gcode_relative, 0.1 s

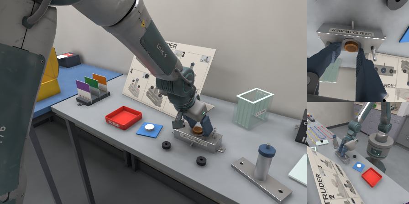R 607 -222 58, 50 -19 -85, 50 86 10, 45. Camera -7 -267 473, 84 26 -47, 28 -96 -4

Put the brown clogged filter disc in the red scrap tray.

G91 G1 X-0.7 Y-1.2 Z0.0
